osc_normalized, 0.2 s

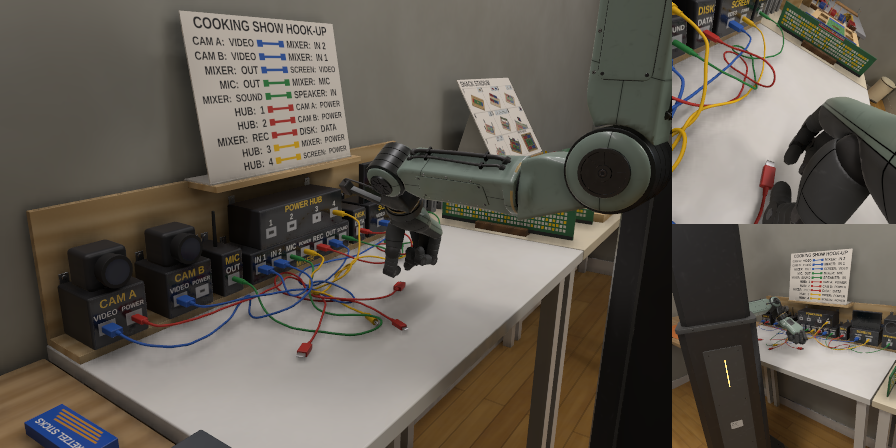R 150 -405 37, 9 -11 -99, -86 -50 -3, 13, tips 22 34 128, 23 79 131, 8 53 89, -13 49 80. Base. Camera 624 500 426, -33 -90 -27, -94 35 -1

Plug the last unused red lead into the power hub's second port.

[0.009, -0.003, -0.005, -0.108, -0.052, -0.414, 0.78, 0.000, 0.000, 0.000, 0.000, 0.000, 0.000, 0.000, 0.000, 0.000, 0.000, 0.000, 0.000, 0.000, 0.000, 0.000]
